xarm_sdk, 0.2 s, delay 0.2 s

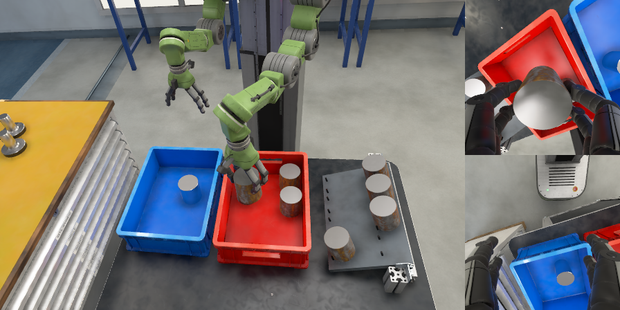R 347 -181 1006, -1 0 -100, 0 100 0, 126, tips 18 -74 147, 18 74 147, -18 74 147, -18 -74 147. L 627 175 1020, 0 7 -100, -29 -96 -7, 58, tips 19 37 146, 18 -37 146, -18 -38 146, -18 38 147. Base. Camera 1189 454 1798, -60 -34 -73, -40 91 -10
right.set_servo_cartesian([347.2, -180.7, 1006.2, 180.0, -0.3, -180.0])
right.set_gripper_position(850)
right.move_thumb(18.4, -73.8, 146.7)
right.move_index(18.4, 73.7, 146.7)
right.move_middle(-18.4, 73.7, 146.7)
right.move_ring(-18.4, -73.6, 146.7)
left.set_servo_cartesian([627.0, 174.9, 1019.5, -176.0, 1.4, -16.7])
left.set_gripper_position(391)
left.move_thumb(19.5, 36.9, 146.2)
left.move_index(18.4, -37.1, 146.4)
left.move_middle(-18.4, -37.6, 146.4)
left.move_ring(-18.4, 37.8, 146.5)
base.move(0.0, 0.0, 0.0)

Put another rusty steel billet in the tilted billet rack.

right.set_servo_cartesian([344.1, -179.9, 1007.3, 180.0, -0.1, -180.0])
left.set_servo_cartesian([597.2, 262.0, 1047.0, -172.3, 1.5, -8.0])
left.set_gripper_position(293)
left.move_thumb(18.3, 0.5, 133.5)
left.move_index(18.4, 13.4, 123.6)
left.move_middle(-18.4, 13.7, 123.6)
left.move_ring(-18.4, -13.0, 124.7)
base.move(0.1, -0.1, 0.0)
